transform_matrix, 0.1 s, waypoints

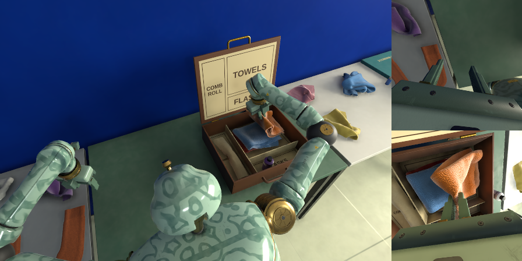R 544 -483 174, 2 -30 -95, -2 -95 30, 9. L 478 296 214, 10 0 -100, -49 -87 -5, 59. Base. Camera -30 48 924, 62 -22 -75, -38 -92 -5
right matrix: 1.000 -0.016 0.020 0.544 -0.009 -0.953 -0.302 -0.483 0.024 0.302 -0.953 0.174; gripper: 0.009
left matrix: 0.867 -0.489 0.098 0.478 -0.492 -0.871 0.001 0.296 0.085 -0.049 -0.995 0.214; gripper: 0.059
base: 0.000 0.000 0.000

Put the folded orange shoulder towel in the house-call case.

right matrix: 1.000 -0.017 0.025 0.544 -0.008 -0.950 -0.312 -0.468 0.029 0.311 -0.950 0.158; gripper: 0.005
left matrix: 0.867 -0.489 0.098 0.477 -0.492 -0.871 0.001 0.296 0.085 -0.049 -0.995 0.215
